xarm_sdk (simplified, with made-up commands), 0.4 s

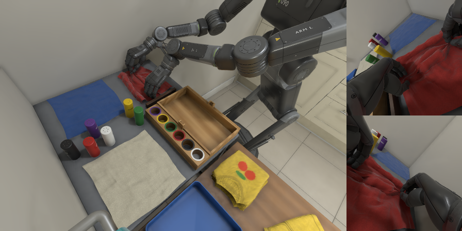R 601 -250 26, 38 17 -91, 84 35 42, 0, tips 18 47 121, 21 60 126, 3 53 124, -13 50 122, -27 52 109. L 532 -98 13, 2 -1 -100, -93 -37 -2, 18, tips 16 -35 121, 20 -67 124, 4 -70 124, -13 -69 122, -28 -72 109. Base. Camera 675 500 608, -25 -57 -78, -95 30 8
right.set_servo_cartesian([601.4, -250.3, 25.7, 155.3, -0.4, 112.8])
right.set_gripper_position(0)
right.move_thumb(17.8, 46.9, 121.4)
right.move_index(20.7, 60.4, 126.1)
right.move_middle(3.4, 52.6, 124.2)
right.move_ring(-12.5, 50.3, 121.7)
right.move_little(-27.2, 52.4, 109.4)
left.set_servo_cartesian([531.9, -98.3, 13.1, -178.9, -1.0, -68.2])
left.set_gripper_position(164)
left.move_thumb(16.2, -35.0, 121.4)
left.move_index(20.5, -66.8, 123.7)
left.move_middle(3.9, -70.3, 123.9)
left.move_ring(-12.9, -69.3, 121.8)
left.move_little(-27.7, -71.5, 109.3)
base.move(0.0, 0.0, 0.0)

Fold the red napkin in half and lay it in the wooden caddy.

right.set_servo_cartesian([600.6, -250.5, 26.0, 155.2, -0.3, 112.8])
right.move_thumb(19.6, 70.4, 108.4)
right.move_index(19.6, 39.0, 117.3)
right.move_middle(4.5, 46.6, 120.8)
right.move_ring(-12.5, 50.7, 121.7)
right.move_little(-27.1, 52.4, 109.4)
left.set_servo_cartesian([530.0, -97.6, 11.2, -179.0, -0.9, -68.1])
left.set_gripper_position(214)
left.move_thumb(15.6, -28.1, 123.6)
left.move_index(20.6, -67.6, 124.5)
left.move_middle(3.8, -67.9, 124.7)
left.move_ring(-12.9, -64.3, 121.8)
left.move_little(-27.6, -67.0, 109.3)
